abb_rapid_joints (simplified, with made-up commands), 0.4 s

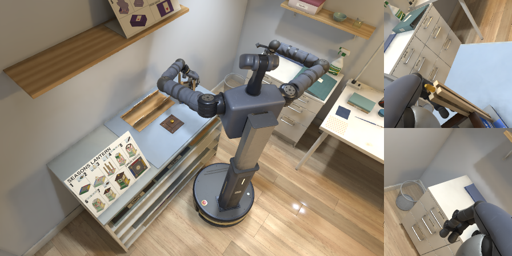R joints 104 66 -100 109 62 -78 71, 561 -351 317, -1 0 -100, 91 -42 -1, 26, tips 15 26 124, 24 67 125, 6 68 125, -10 40 66, -21 39 59. L joints 78 38 -93 69 119 -63 -74, 580 174 139, 0 3 -100, 7 100 3, 18, tips 15 -30 125, 24 -63 125, 6 -62 126, -11 -42 56, -23 -42 51. Torso joints 789. Base. Camera -753 531 1415, 58 -16 -79, -22 -98 4
T_ROB_R: MoveAbsJ [104.3,65.7,-99.8,109.1,62.2,-78.1,71.4], v10, fine, tool0;
T_ROB_R: g_MoveTo 26.3;
T_ROB_R: Set_thumb [15.0,26.3,124.1];
T_ROB_R: Set_index [23.8,67.4,125.5];
T_ROB_R: Set_middle [6.1,67.7,125.2];
T_ROB_R: Set_ring [-9.8,40.4,66.2];
T_ROB_R: Set_little [-21.4,39.2,59.3];
T_ROB_L: MoveAbsJ [77.7,38.2,-93.0,69.4,119.3,-63.2,-74.4], v10, fine, tool0;
T_ROB_L: g_MoveTo 17.9;
T_ROB_L: Set_thumb [14.6,-29.9,124.7];
T_ROB_L: Set_index [24.4,-63.3,125.4];
T_ROB_L: Set_middle [5.7,-62.3,125.8];
T_ROB_L: Set_ring [-10.5,-42.4,56.1];
T_ROB_L: Set_little [-22.5,-41.9,51.0];
Set_torso [789.4];
Set_base [0.0,0.0,0.0];

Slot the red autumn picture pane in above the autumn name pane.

T_ROB_R: MoveAbsJ [104.4,65.6,-99.8,109.1,62.2,-78.2,71.4], v10, fine, tool0;
T_ROB_R: g_MoveTo 25.9;
T_ROB_R: Set_thumb [15.2,26.2,124.1];
T_ROB_R: Set_index [23.8,67.5,125.5];
T_ROB_R: Set_middle [6.0,67.2,125.2];
T_ROB_R: Set_ring [-9.9,40.5,65.7];
T_ROB_R: Set_little [-21.4,39.5,59.3];
T_ROB_L: MoveAbsJ [86.4,40.7,-93.4,74.2,121.7,-68.1,-68.7], v200, fine, tool0;
T_ROB_L: g_MoveTo 28.4;
T_ROB_L: Set_thumb [14.8,-25.8,124.7];
T_ROB_L: Set_index [24.3,-67.8,125.3];
T_ROB_L: Set_middle [5.7,-68.7,125.7];
T_ROB_L: Set_ring [-10.5,-40.4,62.1];
T_ROB_L: Set_little [-21.4,-39.9,57.6];
